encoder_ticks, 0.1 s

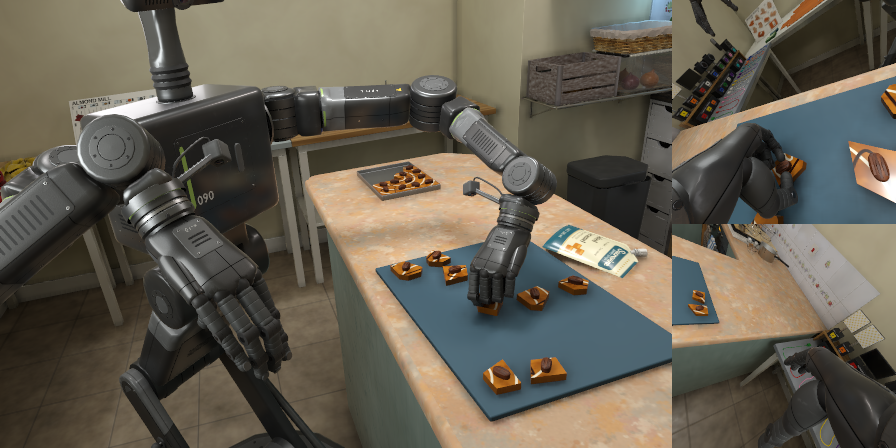R joints 66 64 -40 130 -113 98 -127, 401 -268 1132, 0 0 -100, 100 0 0, 96, tips 15 -12 123, 21 106 124, 4 106 125, -13 107 122, -28 104 102. L joints 88 43 -106 76 131 -60 -80, 494 192 932, 0 -1 -100, 11 99 -1, 8, tips 17 -30 106, 18 -61 108, 6 -44 74, -10 -40 66, -22 -39 59. Torso joints 350. Base. Camera 781 -538 1458, -58 69 -42, 79 60 -10
2804,2775,1593,3523,766,3166,604,96,15,-12,123,21,106,124,4,106,125,-13,107,122,-28,104,102,3053,2541,843,2912,3544,1362,1138,8,17,-30,106,18,-61,108,6,-44,74,-10,-40,66,-22,-39,59,350,0,0,2048

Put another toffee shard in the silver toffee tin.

2804,2774,1593,3522,766,3166,604,96,15,-12,123,21,106,124,4,106,125,-13,107,122,-28,104,102,3052,2540,843,2911,3544,1361,1138,3,17,-33,106,18,-56,108,6,-44,73,-10,-40,65,-21,-39,59,350,0,0,2048
